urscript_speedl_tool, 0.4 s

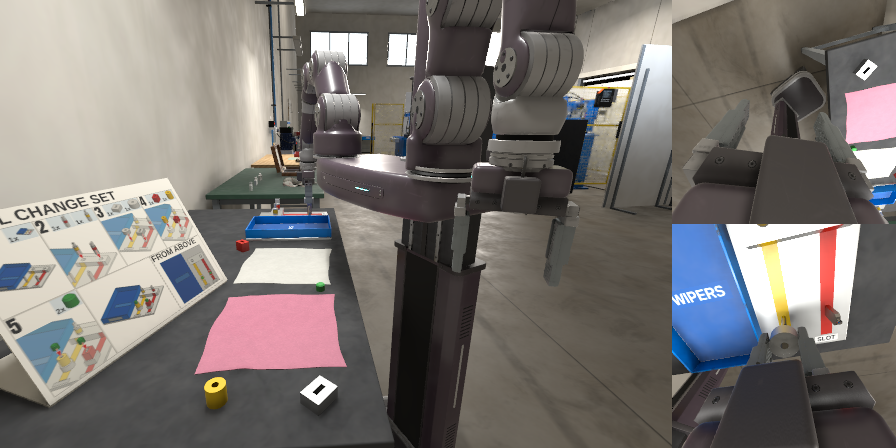R -111 295 1317, -1 100 1, -7 -1 100, 39. L 207 166 370, 0 100 -1, -93 0 36, 94. Base. Camera 1236, 0 29 96, 100 -1 0

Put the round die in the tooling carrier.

speedl(in_tool([0.001, 0.000, 0.026, 0.00, 0.00, 0.00]), a=5) # right
rq_move(176) # right
speedl(in_tool([0.000, 0.000, 0.000, 0.00, 0.00, 0.00]), a=5) # left
rq_move(0) # left
set_base([0.000, 0.000, 0.000])
